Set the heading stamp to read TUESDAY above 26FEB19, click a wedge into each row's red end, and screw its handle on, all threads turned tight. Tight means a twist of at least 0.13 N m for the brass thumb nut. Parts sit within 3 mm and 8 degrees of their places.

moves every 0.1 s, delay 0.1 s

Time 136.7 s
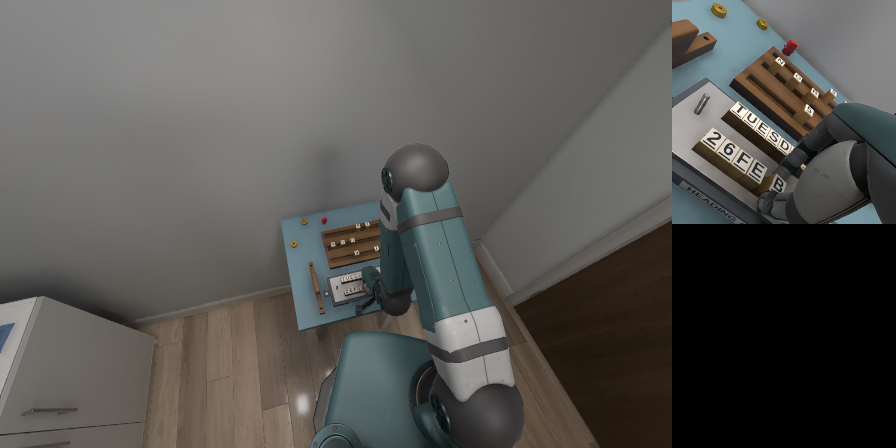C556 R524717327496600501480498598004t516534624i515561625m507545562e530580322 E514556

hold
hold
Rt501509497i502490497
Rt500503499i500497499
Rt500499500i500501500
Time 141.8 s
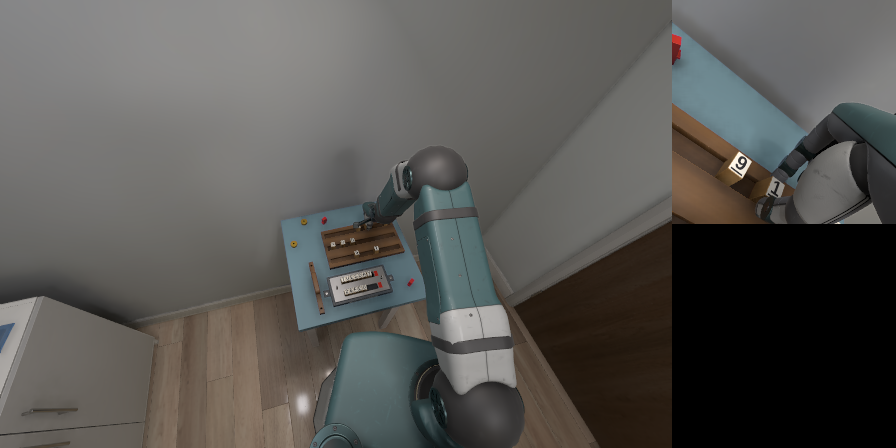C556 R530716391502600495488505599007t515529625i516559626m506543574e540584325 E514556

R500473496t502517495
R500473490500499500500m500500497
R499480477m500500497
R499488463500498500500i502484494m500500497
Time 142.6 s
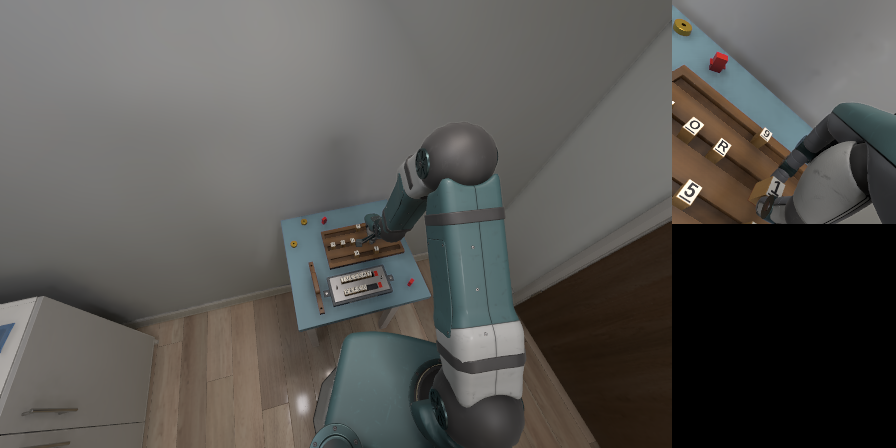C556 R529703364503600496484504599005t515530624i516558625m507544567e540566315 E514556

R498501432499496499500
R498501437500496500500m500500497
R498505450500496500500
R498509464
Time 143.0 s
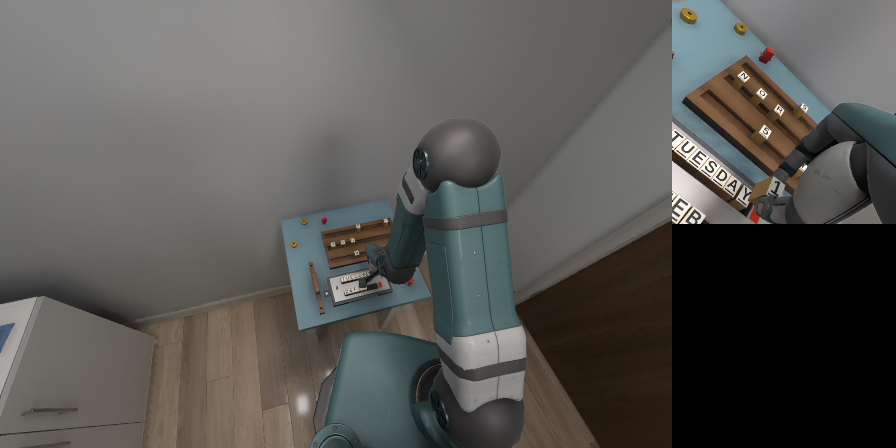C556 R528704336503600497478504598005t515530624i516558625m507544564e537562311 E514556

R499514480499498500500t502516495m500501499
R499517491
R499516497
R500512500
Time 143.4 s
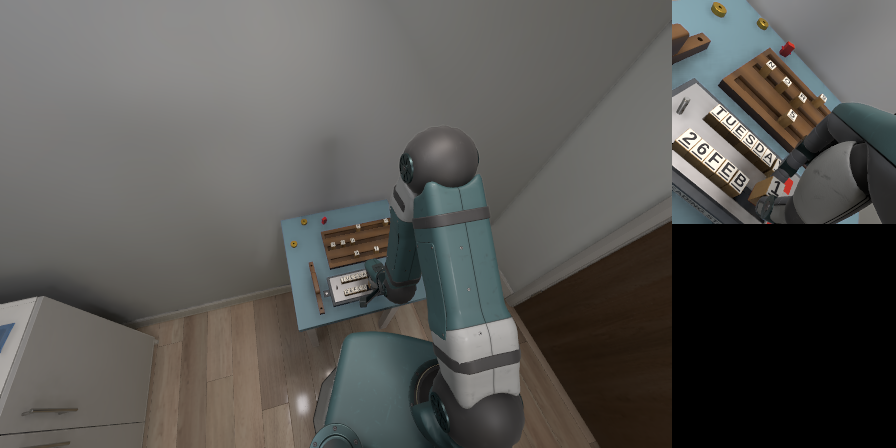C556 R528710329504600497476504597006t515531624i516558625m507545563e534568315 E514556

R500506500
hold
hold
R501501501499502501500
R501502502499504502500t501514496i502486495
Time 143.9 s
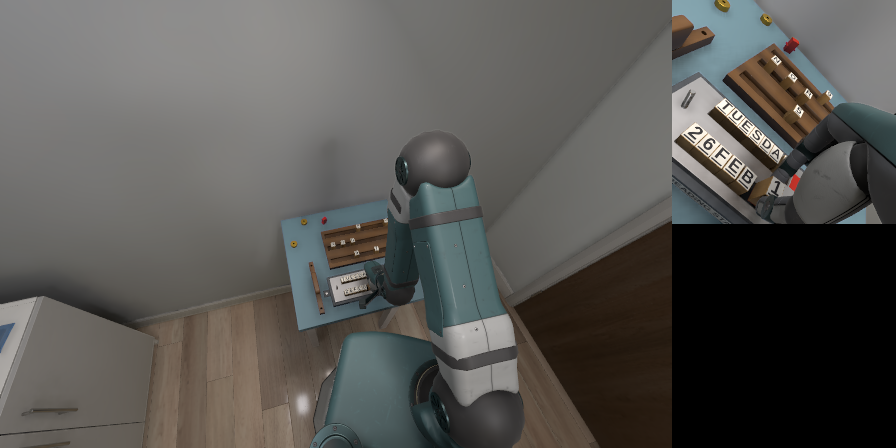C556 R528712329504600496476504597006t515531624i516558625m507545563e534571318 E514556

R501502502499506503500
R502503502499506503500t501513496i502487495
R501506501499505502500
R500508500
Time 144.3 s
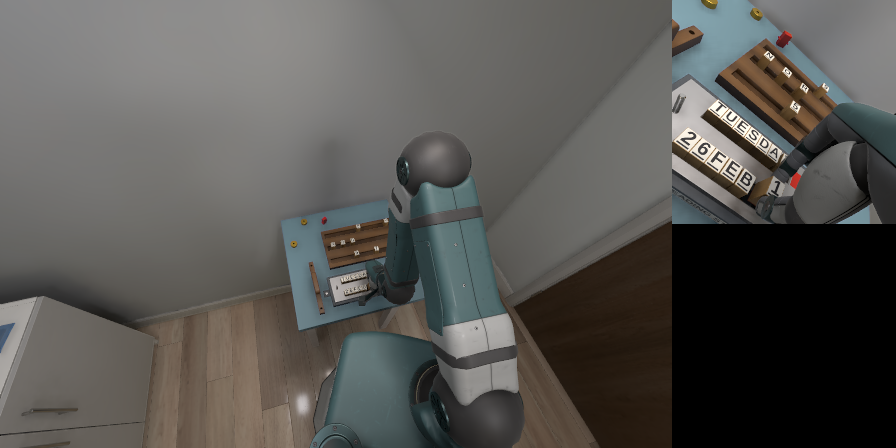C556 R528713329500600495483505598006t515531624i516558625m507545563e535572318 E514556

R499509500i502488496
R498508500500500500500
R497505499500499500500
R497502499
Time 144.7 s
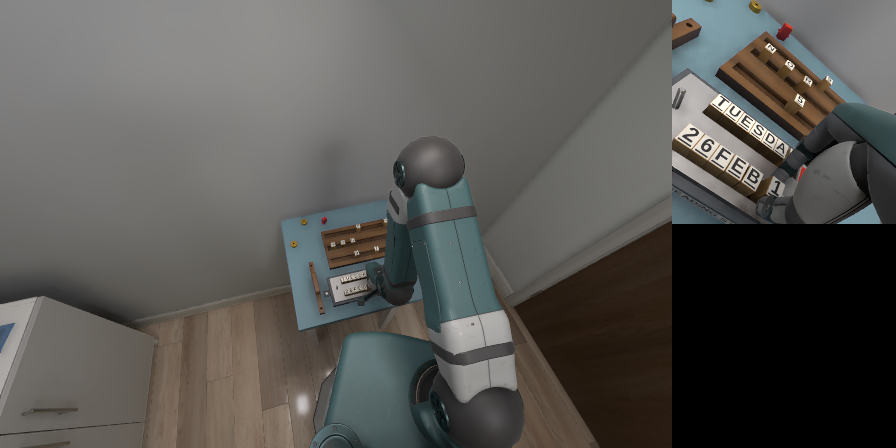C556 R528717329498600494485506599006t515531624i516558625m507545563e534576320 E514556

R498500499500499500500
hold
hold
hold
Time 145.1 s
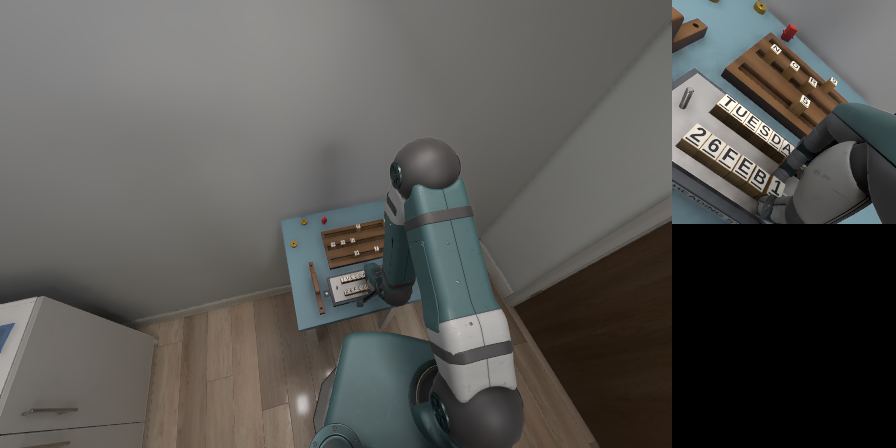C556 R527717329498600494483506598006t515531624i516559626m507545563e533576321 E514556

Rt501506498i501493498
Rt500499500i500499500
Rt500498500i500502500
Rt500496500i500504500
Rt500490500i499513499m500500502
Rt500489500i499514499m500500504
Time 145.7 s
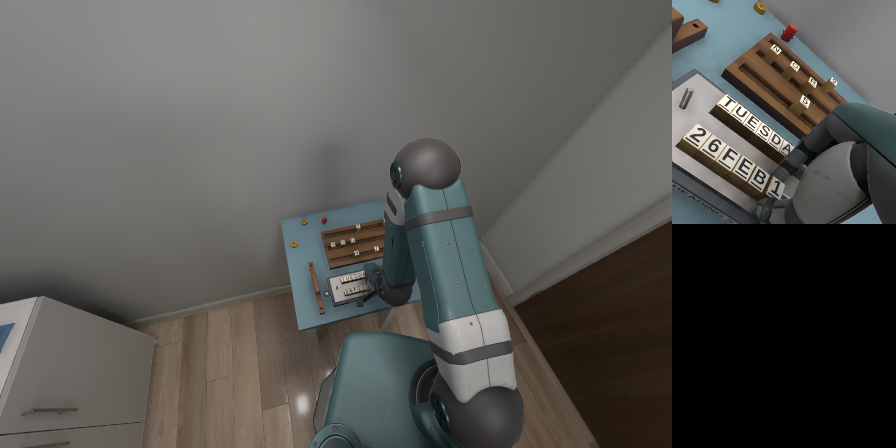C556 R527717329498600494483506598011t515528624i516561626m507545563e533576321 E514556

Rt500495501i500510500m500499504
Rt500499500i500504500m500498508
Rm500499507
Rt500501500
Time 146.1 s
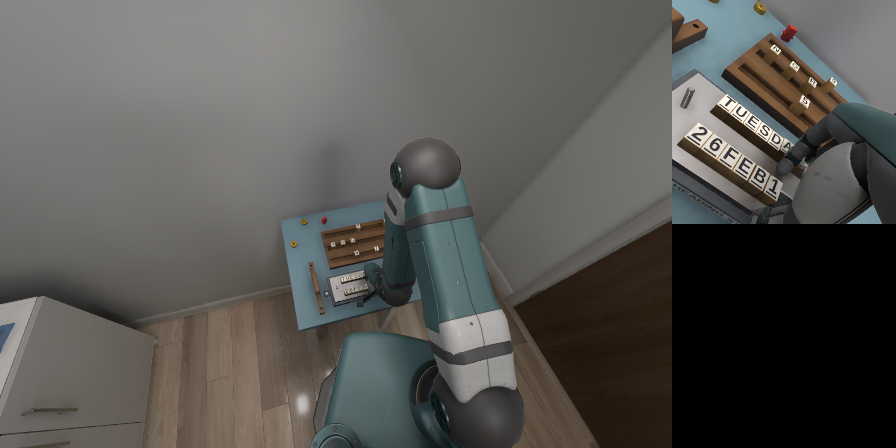C556 R527717329498600494483506598022t515520624i515571625m507543570e533576321 E514556

Ri500503501m499501503
hold
R499499501
R499498501m500500501
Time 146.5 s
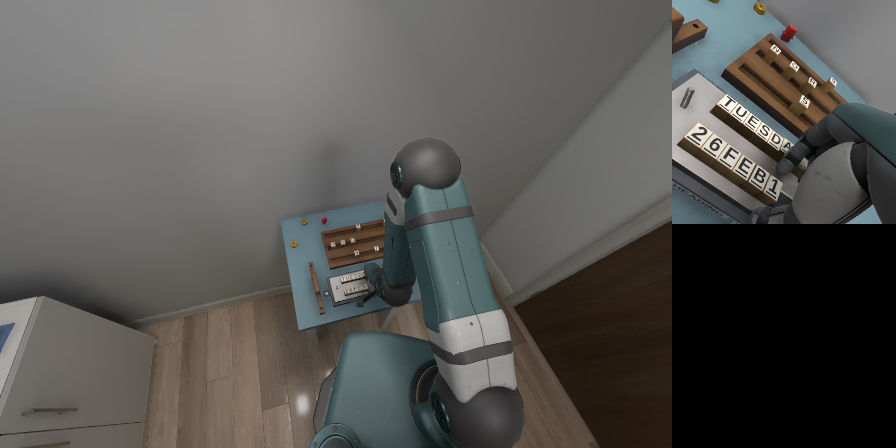C556 R527717329498600494483506598022t515521624i515572626m506544574e533576321 E514556

R500495500
R500490500
R500483503
R499476508i500499500
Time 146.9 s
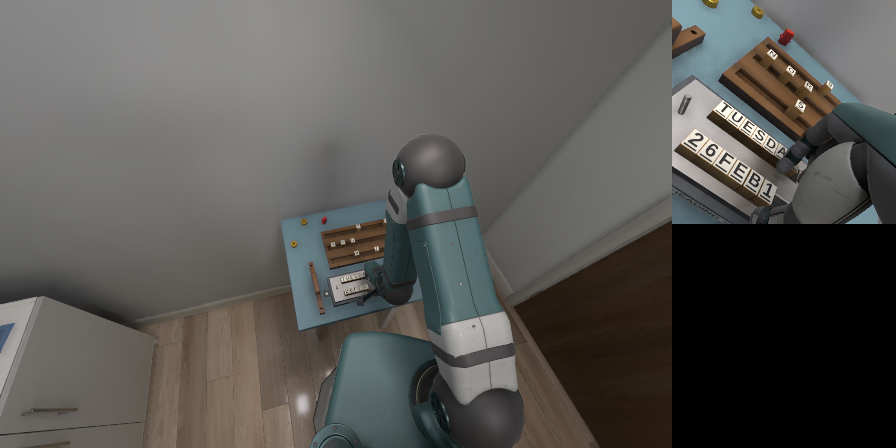C556 R527714329498600494483506598023t515521625i515574626m506544574e533574319 E514556

R498475520
R496479535500500499500
R495487549
R494494562
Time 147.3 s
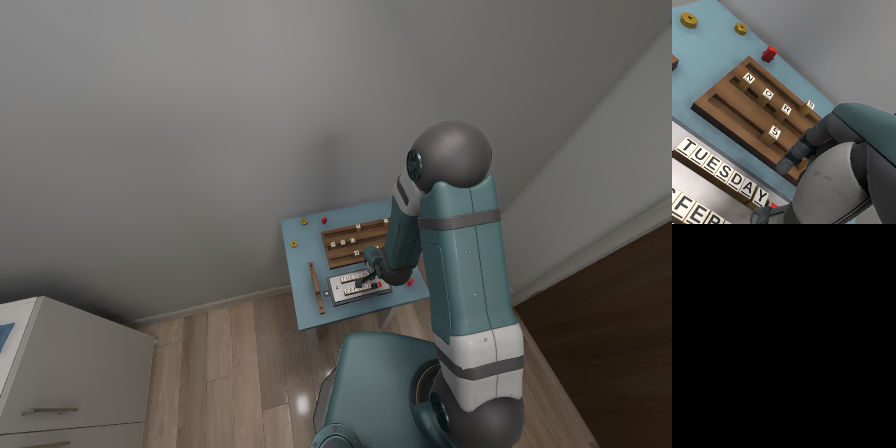C556 R526704340499600494483506598023t515521625i515573626m506544574e535563312 E514556

R493499569501500499500
R493500571
R493501567501499499500
R494504560
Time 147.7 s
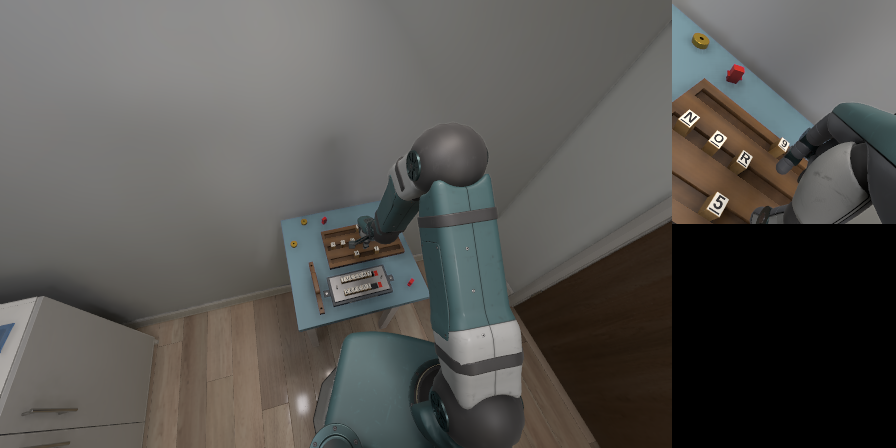C556 R523704369500600494483506598023t515521625i515573626m506544574e536566314 E514556

R495510548
R497515533501500500500
R499516518
R500515507
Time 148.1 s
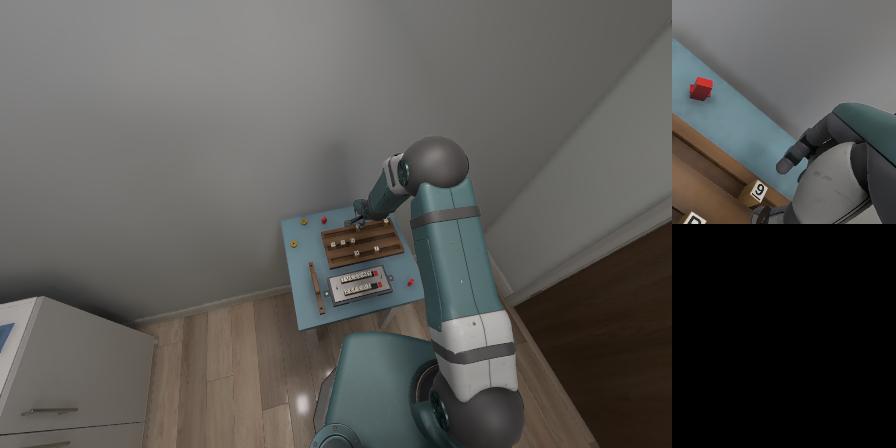C556 R521708387501600494483506598023t515521625i515573626m506544574e536576320 E514556

R500511501
hold
R500501500
hold
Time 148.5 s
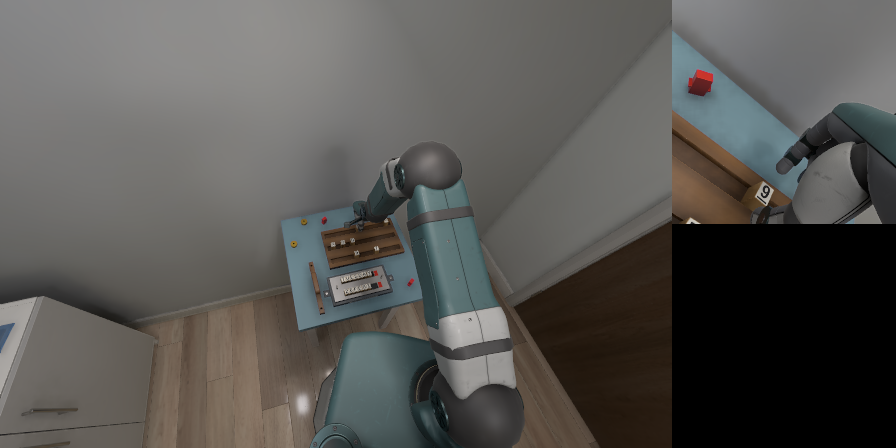C556 R521712388501600495483505598023t515521625i515573626m506544574e535580323 E514556

hold
R501504500t500505500i500493500
R501508500
R501511500t500505500i500493500
R500511500t500505500i500492499
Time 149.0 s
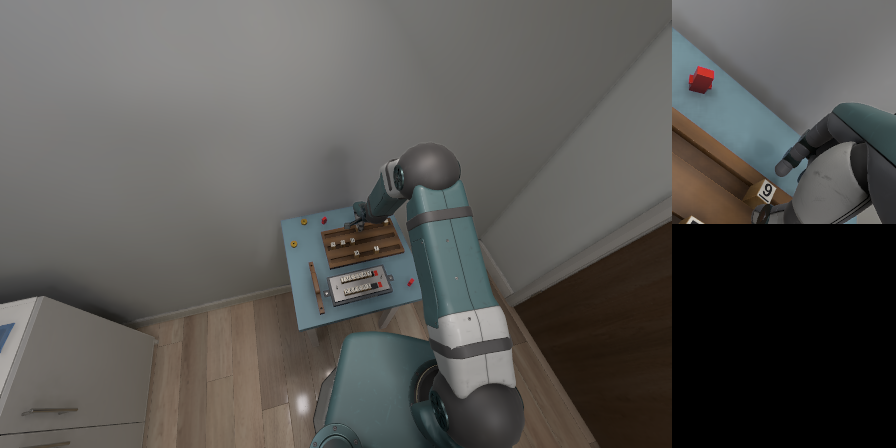C556 R521714388501600495483505598017t515524625i515569626m506544574e535581324 E514556

R500508499t500504500i500493500
R500504500t500505500i500493500
Rt500505500i501494500
R500499500t500505500i501495500
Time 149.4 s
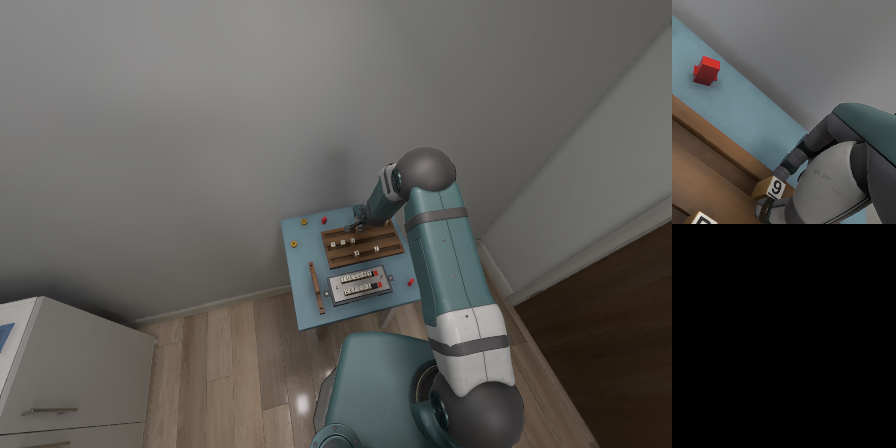C556 R521717388501600495483505598009t515529625i516561626m506544574e535584325 E514556

R500496500t500504499i501494498
R500491500t501510497i502488496m500500497
R501482500t501516494i503482492
R501475498t502517494m500500497
